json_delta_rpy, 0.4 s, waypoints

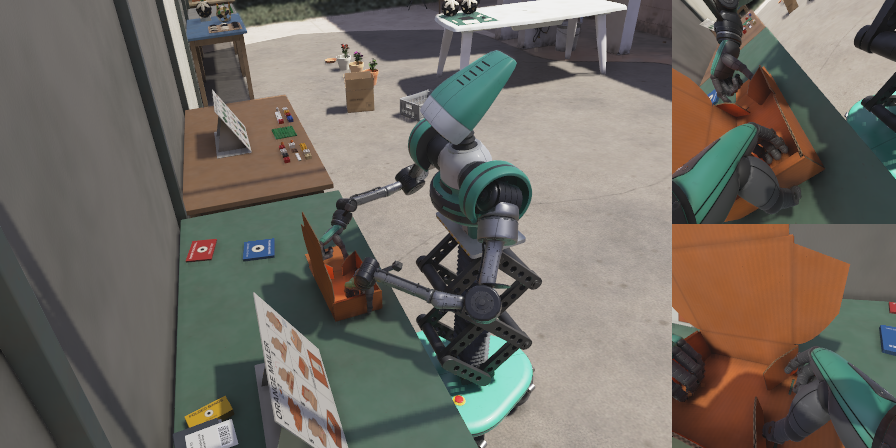R 457 -120 48, -4 64 -77, 100 7 1, 51, tips 14 2 125, 14 92 125, 6 44 74, -10 40 66, -22 39 59. L 407 92 19, -3 6 -100, -8 99 7, 48, tips 15 -16 125, 21 -80 125, 4 -77 125, -13 -78 121, -28 -80 109. Base. Camera 721 1332 1122, -16 -83 -53, -97 24 -8

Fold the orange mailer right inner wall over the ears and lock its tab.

{"right": {"position": {"x": 1.2, "y": 40.1, "z": -0.9}, "rotation": {"roll": 0.0, "pitch": 0.1, "yaw": 0.0}, "thumb": {"thumb_x": 0.5, "thumb_y": 0.6, "thumb_z": -0.1}, "index": {"index_x": 0.5, "index_y": -0.3, "index_z": 0.0}, "middle": {"middle_x": 0.9, "middle_y": 0.0, "middle_z": -0.1}, "ring": {"ring_x": -0.3, "ring_y": 0.2, "ring_z": -0.3}, "little": {"little_x": 0.4, "little_y": -0.6, "little_z": 0.0}}, "left": {"position": {"x": -3.1, "y": 5.5, "z": -14.9}, "rotation": {"roll": 2.0, "pitch": 1.2, "yaw": -0.1}, "grip": 0.51, "thumb": {"thumb_x": 0.0, "thumb_y": -0.1, "thumb_z": 0.0}, "index": {"index_x": 0.1, "index_y": 4.5, "index_z": 0.0}, "middle": {"middle_x": 1.0, "middle_y": -6.1, "middle_z": 3.0}, "ring": {"ring_x": 0.0, "ring_y": -0.1, "ring_z": 0.0}, "little": {"little_x": 0.0, "little_y": -0.1, "little_z": 0.0}}, "base": {"forward": 0.0, "left": 0.2, "turn_left": 0.0}}
